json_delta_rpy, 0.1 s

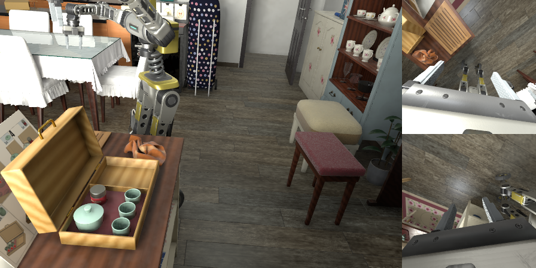R 355 -334 271, 10 0 -99, -99 0 -10, 61. L 512 170 501, 0 0 -100, 0 -100 0, 110. Base. Camera 755 1573 726, -51 -71 -48, -83 55 6

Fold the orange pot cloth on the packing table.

{"base": {"forward": 13.8, "left": 0.7, "turn_left": 3.5}}
